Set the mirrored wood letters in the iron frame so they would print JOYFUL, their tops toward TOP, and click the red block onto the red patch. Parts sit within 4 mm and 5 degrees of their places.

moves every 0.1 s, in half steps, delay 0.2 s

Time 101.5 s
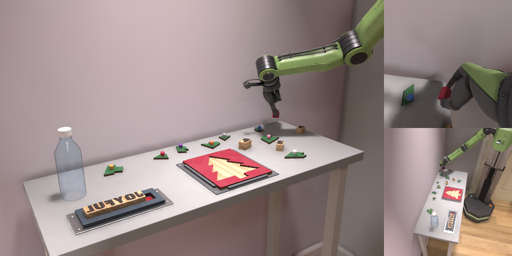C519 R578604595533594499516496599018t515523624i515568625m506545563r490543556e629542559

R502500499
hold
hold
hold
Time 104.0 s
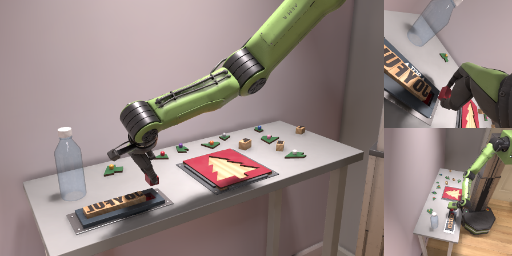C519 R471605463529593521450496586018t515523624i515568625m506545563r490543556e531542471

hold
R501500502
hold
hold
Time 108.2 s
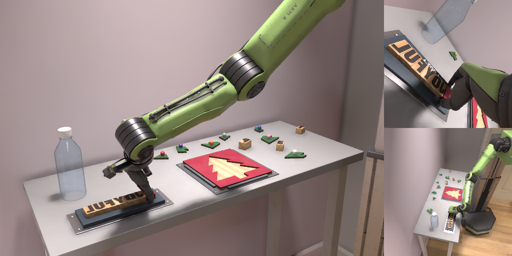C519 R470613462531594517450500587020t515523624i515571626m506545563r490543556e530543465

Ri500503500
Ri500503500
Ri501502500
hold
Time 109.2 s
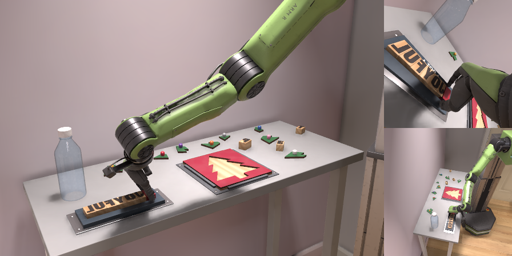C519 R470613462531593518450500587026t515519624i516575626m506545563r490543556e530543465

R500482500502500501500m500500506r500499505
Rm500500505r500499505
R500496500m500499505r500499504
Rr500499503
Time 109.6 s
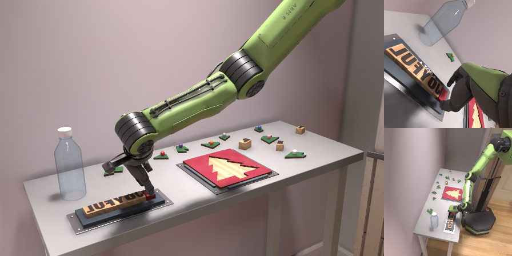C519 R470609462530593519450498587026t515519624i516575626m506544570r490542562e530542467

hold
R502500501t500504500i500496500
R501500504502502499500t500512500i500488500
R502500509i500488500
R497498512502502501500t500501500i500498500
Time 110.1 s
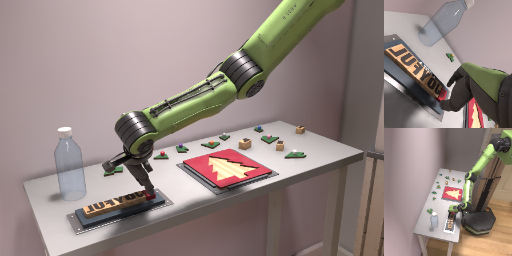C519 R470609462530593519450498587022t515521624i516573626m506543574r490540566e530542467

R493500511t500505499i500494498m500500499r500500499
R494500509t500501500i500498500m500501500r501500500
R494502507t500504499i500494499
Rt500506498i501493498m500500498r500500498
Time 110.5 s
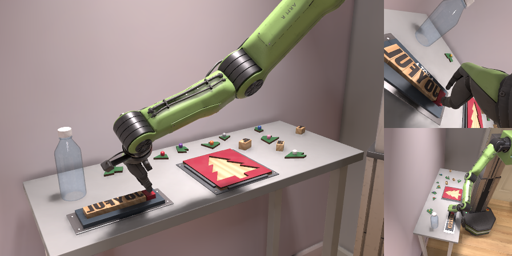C519 R469609464531593520451497587009t515530624i516563625m506543574r490540566e529542467

R498502501t500499500i499500500m500500501r499500500
R500504500t500502500i500499500m500499500
R502506501t500505499i500496499m500500497r500500498
R506508502t500498501i500502501m500500501r500500501
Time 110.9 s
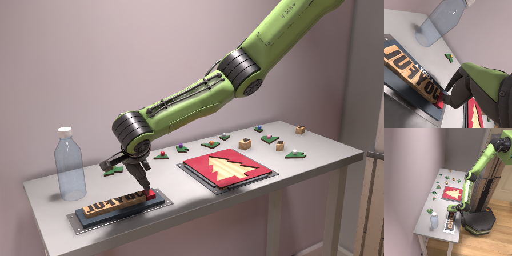C519 R468610465531593520451497587004t515532623i516559624m506544573r490540565e529541467

R507510504t500501500i500499500m500500501r501500500
R509512504t499495501i499505501m500500502r500500502
R513516505t500496502i500502501m500500501
hold
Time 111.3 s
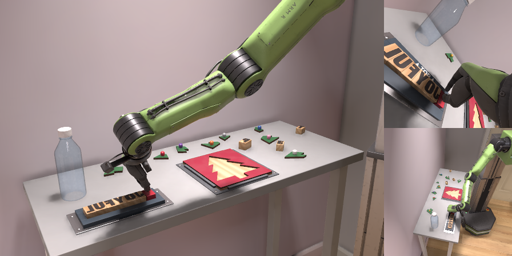C519 R469611465530593520451497587000t515536622i516559625m506543574r490540565e529542467

Rt500493503i500501500
Rt500491503
Rt500490503
R512516511t500488503
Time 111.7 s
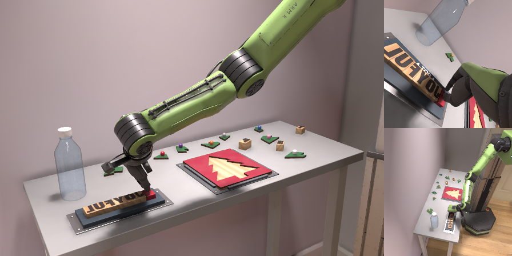C519 R469611465530593519451498587000t515538623i516561625m506543574r490540566e529542467

R513518512t500487504
R515520512t501486504
R519524513t501485504
R521526516
Rt501483503
Rt501482504
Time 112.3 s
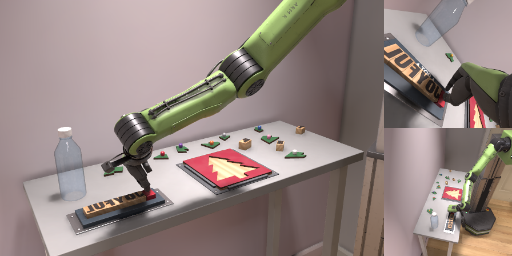C519 R469611465529594519451497587000t515538623i516561625m506543574r490540566e529542467

Rt501481504
Rt502480504
Rt501479504
Rt501473503i499505500
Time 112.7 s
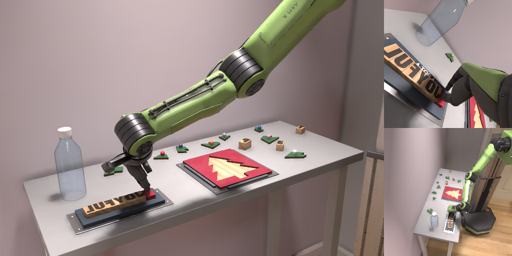C519 R469611465529594519451497587000t515537623i516561625m506543574r490540566e529542467

R517520513t501461501i499513500
R516516510t502449497i499521500
R511510505t502445495i500518500
R508504500t504454494
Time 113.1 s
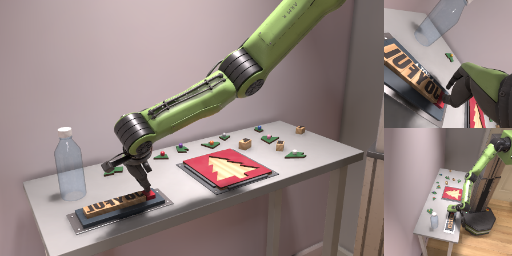C519 R469611466530593519452497587011t515531623i515570625m506543574r490540566e529542467

R498490499t504496499
R496482499502500501500t501519504
R499480502502502501500t500522504
R503478503504502501500t500516501
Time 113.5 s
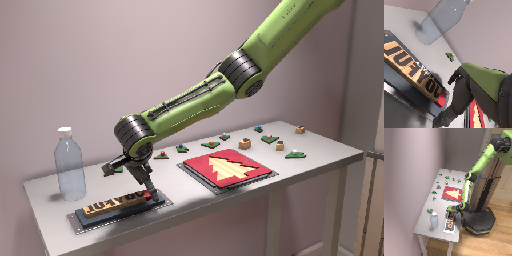C519 R469611465531593520451497587056t518493623i515584625m506543574r490540566e529542467

R502472501504500501500t497508500
R503464497504498501500
R504464493503494505500
R505464489502490509500
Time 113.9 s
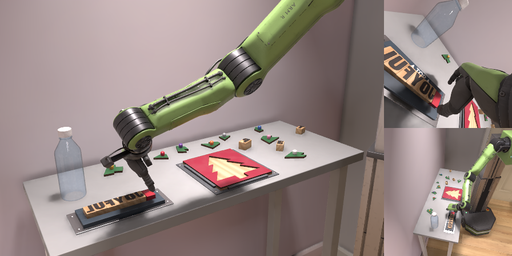C519 R469606465530593522452495587040t516508624i515584625m506543574r490540566e529541469

R511456482499484512500
R517446475498482514500
R522444471498482514500
R522448473497484512500
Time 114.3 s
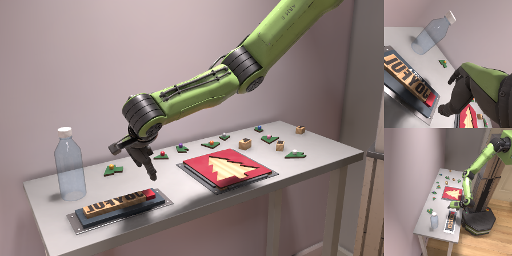C519 R471595462520595525443490582040t515509624i515584625m506543574r490540566e532541477

R518462478498490508500
R512476485499494504500
hold
hold
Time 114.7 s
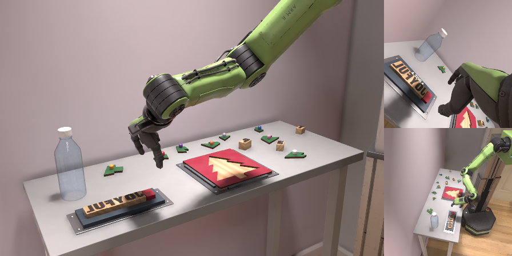C519 R474587458511596525438487577040t515509624i515584625m506543574r490540566e533540482

hold
hold
hold
hold
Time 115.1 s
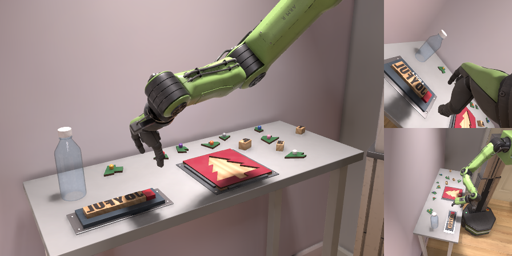C519 R475587457511596525437487577040t515509624i515584625m506543574r490540566e533540482

hold
hold
hold
hold
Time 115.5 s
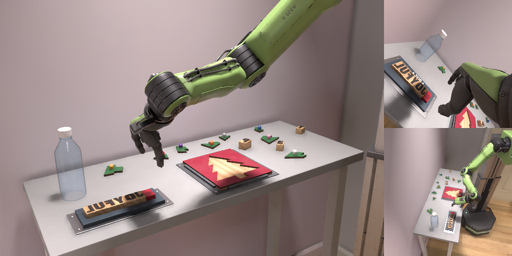C519 R475587457511596525437487577040t515509624i515584625m506543574r490540566e533540482

hold
hold
hold
hold
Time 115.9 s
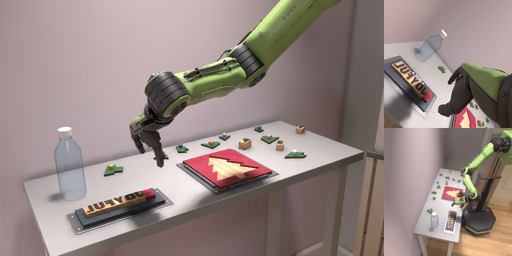C519 R475587457511596525437487577040t515509624i515584625m506543574r490540566e533540482

done
